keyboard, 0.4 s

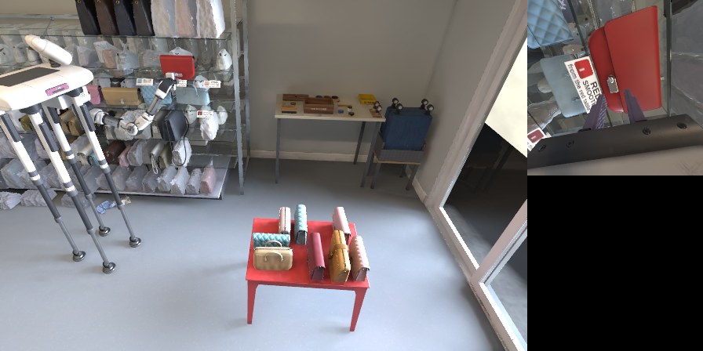R -610 667 2062, 6 5 100, 1 -100 5, 32. Base. Camera 1969, 0 59 81, 100 -1 0

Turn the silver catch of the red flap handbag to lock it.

> d3 f6 w38 e1 x1
